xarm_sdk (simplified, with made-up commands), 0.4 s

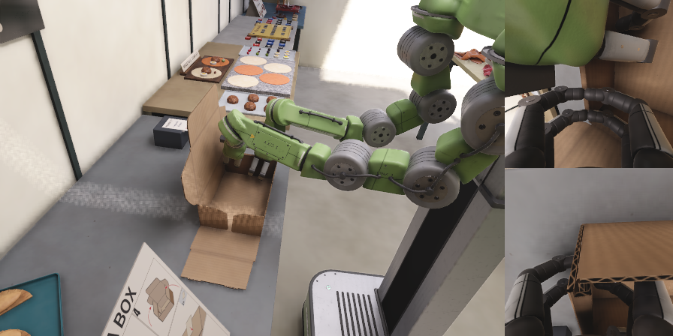R 500 -161 12, 24 -1 -97, 10 99 2, 13, tips 18 -15 131, 18 14 131, -18 14 130, -18 -15 131. L 575 -170 80, 6 -64 -76, 17 76 -63, 0, tips 19 1 125, 18 -12 127, -18 -7 130, -18 5 129. Base. Camera 471 764 697, 4 -81 -58, -99 -9 7
right.set_servo_cartesian([500.4, -160.6, 12.5, 178.8, 13.8, 173.9])
right.set_gripper_position(86)
right.move_thumb(18.4, -14.7, 130.8)
right.move_index(18.4, 14.1, 130.5)
right.move_middle(-18.4, 14.2, 130.2)
right.move_ring(-18.4, -14.8, 131.1)
left.set_servo_cartesian([574.5, -169.7, 79.6, -140.7, 9.0, 174.4])
left.set_gripper_position(0)
left.move_thumb(18.7, 0.6, 125.4)
left.move_index(18.4, -12.2, 126.8)
left.move_middle(-18.4, -7.1, 130.0)
left.move_ring(-18.4, 4.7, 129.4)
base.move(0.0, 0.0, 0.0)

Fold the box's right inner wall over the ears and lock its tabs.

right.set_servo_cartesian([504.4, -162.4, 9.5, 178.8, 13.5, 173.9])
right.set_gripper_position(87)
right.move_thumb(18.4, -14.0, 130.5)
right.move_index(18.4, 14.4, 130.8)
right.move_middle(-18.4, 14.6, 130.4)
right.move_ring(-18.4, -14.9, 130.1)
left.set_servo_cartesian([569.9, -164.2, 78.6, -142.1, 8.3, 174.0])
left.move_thumb(18.8, 2.5, 128.9)
left.move_index(18.4, 1.1, 127.3)
left.move_middle(-18.4, 0.2, 127.9)
left.move_ring(-18.4, 0.2, 127.6)
base.move(0.2, -0.1, 0.0)
